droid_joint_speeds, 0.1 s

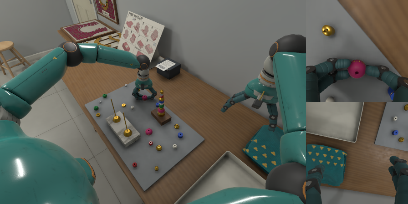R joints 117 71 -66 68 97 -107 -65, 595 -343 224, 0 1 -100, 0 100 1, 126, tips 0 -75 146, 12 74 147, -12 74 147. L joints 123 43 -109 64 -65 69 -20, 634 137 8, 0 1 -100, 49 -87 -1, 25, tips 0 22 129, 12 -19 130, -12 -20 130. Torso joints 386. Base. Camera 135 -301 642, 56 43 -71, 59 -80 -2

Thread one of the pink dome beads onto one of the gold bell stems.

[0.00, 0.01, 0.00, 0.02, 0.00, 0.00, 0.01, 0.00, 0.000, 0.000, 0.000, 0.000, 0.000, 0.000, 0.000, 0.000, 0.000, 0.06, 0.05, 0.01, 0.09, 0.00, 0.03, 0.04, 0.83, 0.000, 0.000, 0.000, 0.000, 0.000, 0.000, 0.000, 0.000, 0.000, 0.000, 0.000, 0.000, 0.00]
